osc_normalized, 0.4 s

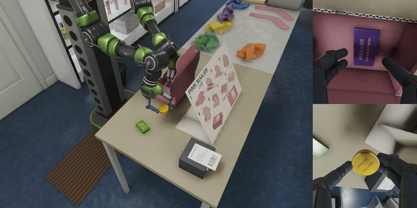R 599 -287 907, 36 13 -92, 72 59 36, 43, tips 0 -30 145, 12 30 147, -12 30 147. L 502 5 824, 11 0 -99, -2 100 -1, 64, tips 0 41 146, 12 -39 147, -12 -40 147. Base. Camera 935 -807 1597, -40 56 -73, 84 54 -5

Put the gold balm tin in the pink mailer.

[-0.264, 0.220, -0.083, 0.237, -0.039, -0.765, 0.54, 0.000, 0.000, 0.000, 0.000, 0.000, 0.000, 0.000, 0.000, 0.000, -0.005, 0.187, 0.248, -0.002, -0.003, -0.015, -0.02, 0.000, 0.000, 0.000, 0.000, 0.000, 0.000, 0.000, 0.000, 0.000, 0.000, 0.000, 0.000]
